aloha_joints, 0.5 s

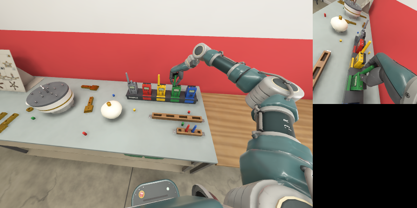R joints 84 49 -83 69 114 -67 -39, 631 -213 952, -13 7 -99, 56 83 -1, 0, tips 15 36 123, 16 58 125, 7 43 72, -10 41 63, -21 39 57. Torso joints 661. Base. Head -9 50. Camera 130 -17 1377, 63 -10 -77, -16 -99 0
[1.472, 0.852, -1.441, 1.201, 1.987, -1.171, -0.675, 0.00, 0.015, 0.036, 0.123, 0.016, 0.058, 0.125, 0.007, 0.043, 0.072, -0.010, 0.041, 0.063, -0.021, 0.039, 0.057, 0.661, 0.000, 0.000, 0.000, -0.161, 0.874]

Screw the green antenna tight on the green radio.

[1.559, 1.001, -1.602, 1.624, 1.340, -0.901, 0.599, 0.00, 0.018, 0.061, 0.112, 0.021, 0.032, 0.112, 0.007, 0.043, 0.066, -0.010, 0.041, 0.057, -0.021, 0.039, 0.053, 0.661, 0.000, 0.000, 0.000, -0.160, 0.874]
